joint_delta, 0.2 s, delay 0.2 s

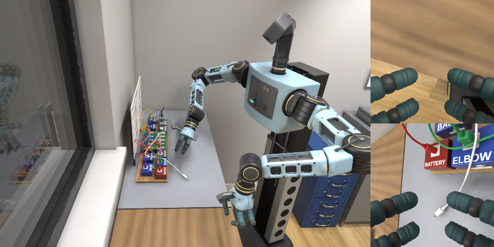R joints 53 61 -89 123 19 -32 -156, 463 -92 98, 58 52 -63, -13 -70 -70, 26, tips 19 -21 109, 19 21 109, -19 21 109, -19 -21 109. L joints 103 81 -117 112 -97 70 -58, 435 379 135, 12 0 -99, 0 -100 0, 27, tips 19 22 109, 19 -21 109, -19 -22 109, -19 21 109. Torso joints 739. Base. Camera 839 910 854, -33 -81 -48, -93 35 4

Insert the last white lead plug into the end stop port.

R618344471382839305497500i500500500m500500500r500500500 L500501500500500499500501t500501500i500500500m500499500r500500500 B500500500
